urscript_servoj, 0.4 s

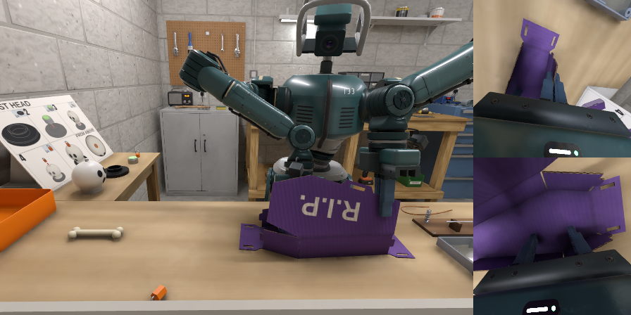R joints 112 26 -124 118 -107 59 -88, 440 -86 16, 35 3 -93, 7 -100 0, 60. L joints 124 18 -124 101 -74 64 -2, 473 71 101, 22 6 -97, 94 24 23, 1. Torso joints 338. Base. Camera 938 -144 341, -94 -16 -31, -18 98 2
servoj([1.9461, 0.4546, -2.1661, 2.0549, -1.8621, 1.0212, -1.5295]) # right
rq_move(115) # right
servoj([2.1609, 0.3058, -2.1618, 1.7699, -1.2964, 1.1144, -0.0380]) # left
rq_move(252) # left
set_torso([0.338])
set_base([0.000, 0.000, 0.0000])

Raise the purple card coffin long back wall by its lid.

servoj([1.9238, 0.4596, -2.1787, 2.0453, -1.8752, 1.0023, -1.5292]) # right
servoj([2.0812, 0.3230, -2.1104, 1.6104, -1.1442, 1.2185, -0.2362]) # left
rq_move(181) # left
set_base([0.000, 0.000, 0.0001])
